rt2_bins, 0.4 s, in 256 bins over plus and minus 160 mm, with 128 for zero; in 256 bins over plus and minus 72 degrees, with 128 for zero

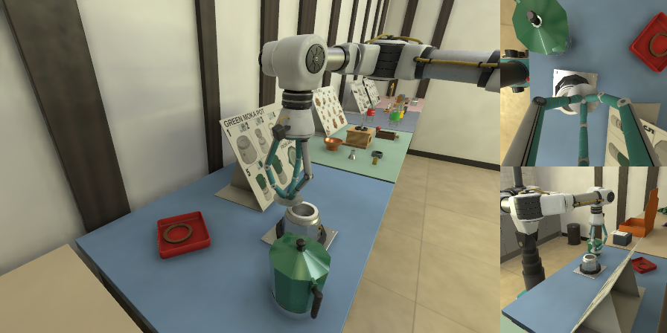R 532 -11 134, 1 0 -100, 86 -50 1, 7, tips 0 -9 198, 8 5 199, -10 5 199. Camera 373 439 419, 46 -78 -41, -86 -51 0

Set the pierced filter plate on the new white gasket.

0 115 120 106 128 128 128 255 128 128 128 128 128 128 128 128 128
